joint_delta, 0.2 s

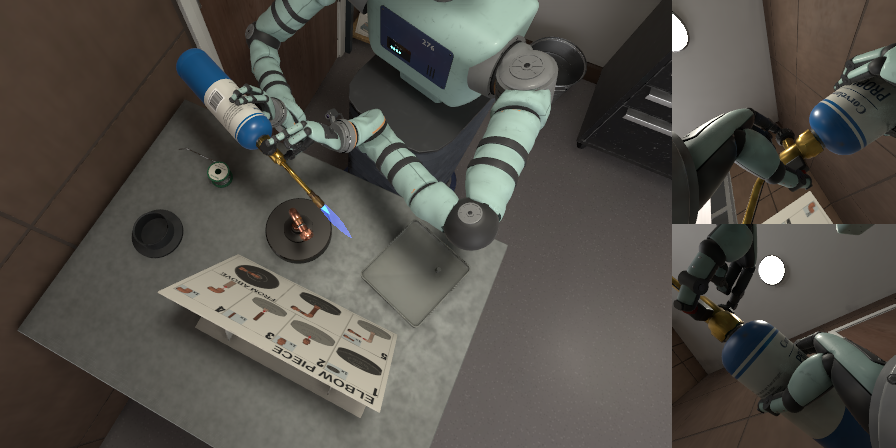R joints 33 39 -45 118 54 78 -95, 485 -142 280, 92 0 39, -39 1 92, 64, tips 12 3 104, 18 82 106, 3 78 106. L joints 91 41 -89 129 2 -115 143, 484 -26 288, 91 -35 -21, -21 5 -98, 46, tips 13 -2 105, 12 -84 105, 6 -37 58. Torso joints 232. Base. Camera 689 314 979, -23 -22 -95, -68 74 -1

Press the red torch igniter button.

R502501501503504498499486t505545489i499484502m502484499 L500500500501501500499484t500482500i501518503m500500500 B500500500
